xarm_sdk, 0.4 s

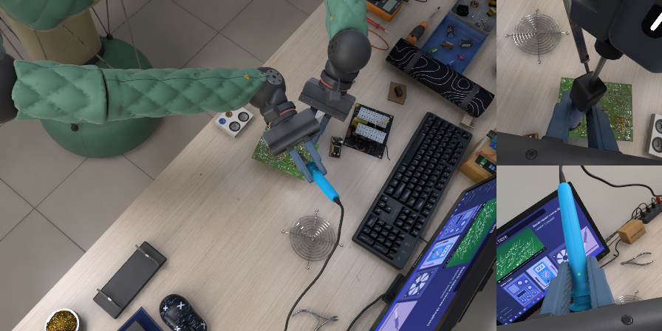R 1019 -3 238, 95 -28 -12, -30 -91 -29, 19. L 939 100 152, 18 -56 -81, -97 -25 -4, 18. Base. Camera 1111 -374 1036, -23 33 -92, 72 69 7
right.set_servo_cartesian([1018.8, -3.4, 238.1, -112.8, -71.5, -84.6])
right.set_gripper_position(148)
left.set_servo_cartesian([939.0, 99.7, 152.3, -176.9, -35.6, -77.3])
left.set_gripper_position(138)
base.move(0.0, 0.0, 0.0)

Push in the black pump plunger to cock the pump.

right.set_servo_cartesian([1018.0, 11.0, 191.5, -112.2, -71.5, -85.1])
right.set_gripper_position(4)
left.set_servo_cartesian([939.5, 98.6, 152.2, -176.9, -35.8, -77.3])
left.set_gripper_position(4)
base.move(0.0, 0.0, -0.1)
